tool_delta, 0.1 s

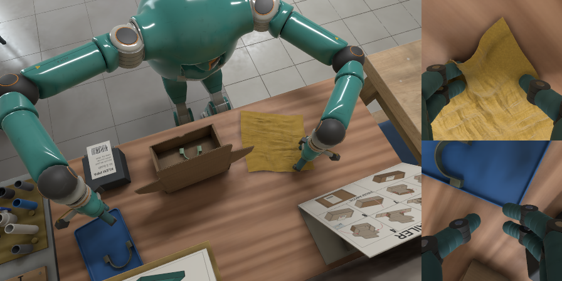R -290 757 62, 10 97 -20, -79 20 58, 24, tips 0 -21 146, 12 20 147, -12 20 147. L 324 849 263, 0 100 1, -51 1 -86, 60, tips 0 39 146, 12 -38 147, -12 -38 147. Base. Camera 1646, 1 93 36, 100 -1 0

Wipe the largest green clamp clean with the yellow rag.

R525472513500502518499t500500500i500500500m500500500 L502499512499499500503t500500500i500499501m500496501 B500500500
